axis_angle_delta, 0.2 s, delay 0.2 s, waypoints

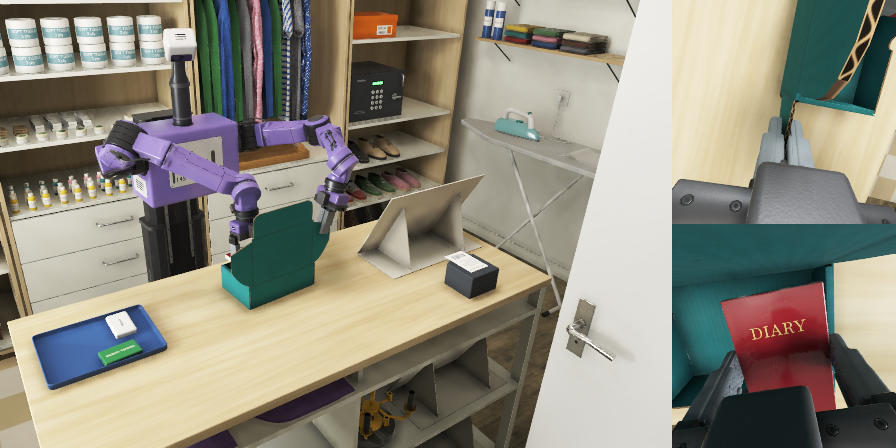R 542 -53 117, 11 -1 -99, 7 -100 1, 84. L 622 151 186, -3 -30 -95, -100 -2 3, 7. Base. Camera 1768 -795 923, -68 59 -44, 64 77 4

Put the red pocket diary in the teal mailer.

right position: 0.4 2.2 -7.0; rotation: 0.24 -0.24 -0.94 2.0; gripper: 7.0
left position: 0.0 0.0 -0.1; rotation: -0.26 0.42 0.87 0.3; gripper: 0.5
base: 0.0 0.0 0.0
